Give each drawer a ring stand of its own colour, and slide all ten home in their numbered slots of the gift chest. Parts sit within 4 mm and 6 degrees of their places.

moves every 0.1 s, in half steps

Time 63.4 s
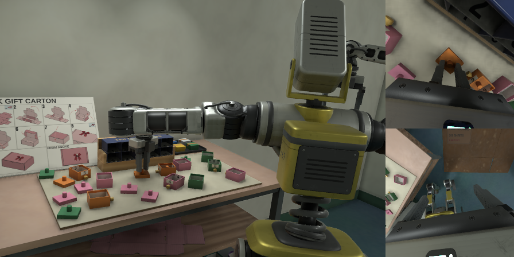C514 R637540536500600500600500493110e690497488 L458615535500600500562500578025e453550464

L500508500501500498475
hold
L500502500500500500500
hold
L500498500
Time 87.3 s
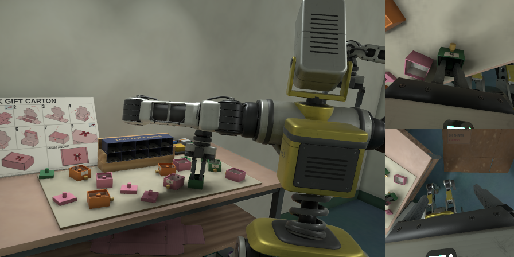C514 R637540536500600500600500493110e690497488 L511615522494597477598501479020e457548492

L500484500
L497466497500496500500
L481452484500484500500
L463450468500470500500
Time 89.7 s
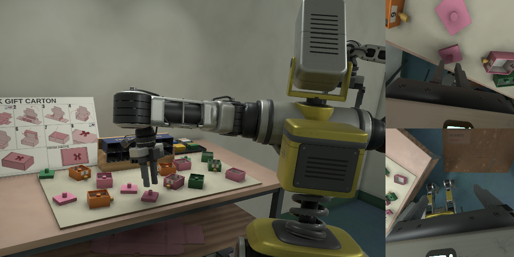C514 R637540536500600500600500493110e690497488 L472609489519597485562500578025e465535428

L500534500
L500522500
L500512500
L500506500
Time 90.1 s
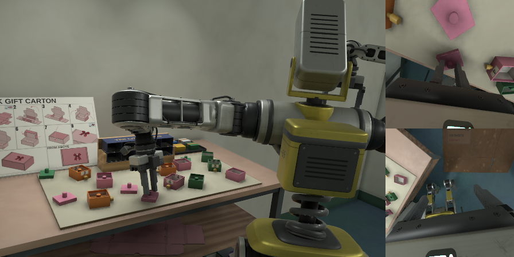C514 R637540536500600500600500493110e690497488 L472615489519597485562500578025e464535430

L500502500
hold
L500500500500500500475
hold
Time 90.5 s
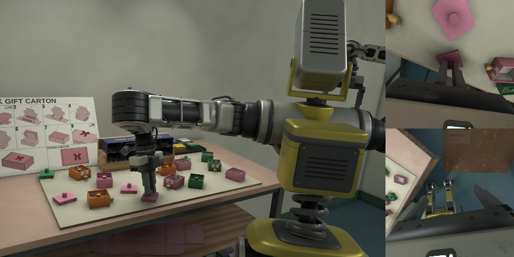C514 R637540536500600500600500493110e690497488 L472615489519597485562500578012e464535430

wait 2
L500498500
L502484501e503506497
L504468506500502500500e503502493
L520456531500512500500e488504521
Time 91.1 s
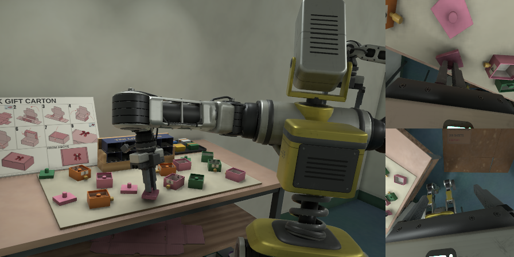C514 R637540536500600500600500493110e690497488 L473612489518597485563500578012e464536429

L537454560500524500500e469508557
L549460577498532499500e458516585
L553468585498534499500e457518604
L553480585500534500500e465518611
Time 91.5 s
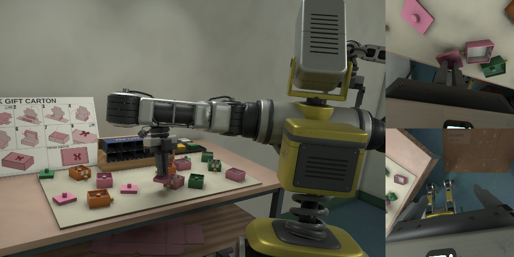C514 R637540536500600500600500493110e690496488 L482603504515597481578501563012e456538446

L551488578500530500500
L538498556500522500500
L521504534501514498500
L509504516
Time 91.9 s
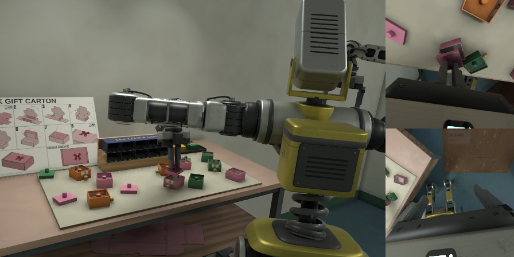C514 R637540536500600500600500493110e690497488 L490602517511597478588501548012e453541464

L502502505502502501500
hold
L500500500500500500500
L500500500
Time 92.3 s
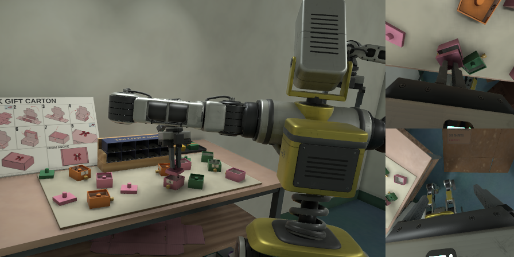C514 R637540536500600500600500493110e690496488 L490602518511597479588500547012e453541465

L500502500
L499510497
L499520497502500501500
L500526500
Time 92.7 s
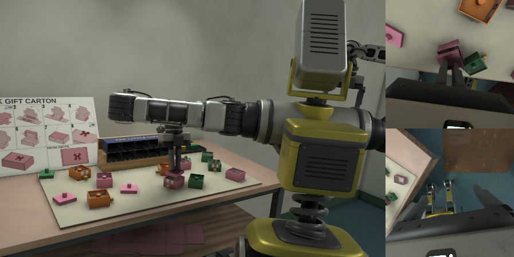C514 R637540536500600500600500493110e690496488 L490604518511597479588500547012e453541465

L500526500
L500530500
L500534500
L500532500
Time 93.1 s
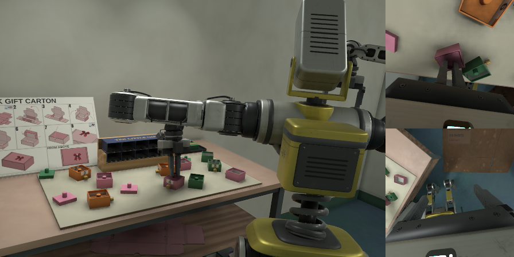C514 R637540536500600500600500493110e690496488 L490611518511597479588500547012e453541466

L500524500
L500514500
L500506500500500500510
L500502500500500500508
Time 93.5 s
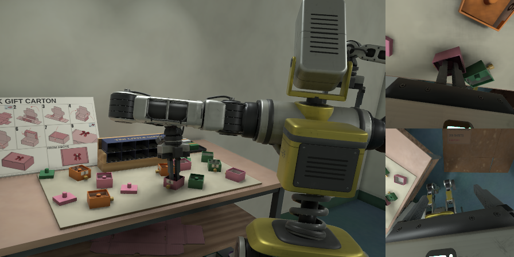C514 R637540536500600500600500493110e690496488 L490615518511597479588500547017e453541467

hold
hold
hold
hold
L500484500
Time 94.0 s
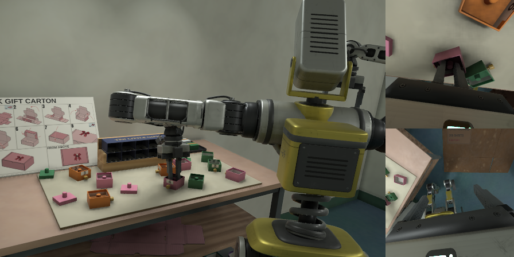C514 R637540536500600500600500493110e690497488 L490614517511597479588500547020e453541467

L498468499
L480456492504498501500
L458452481507498503500
L431460467510498506500e511492416
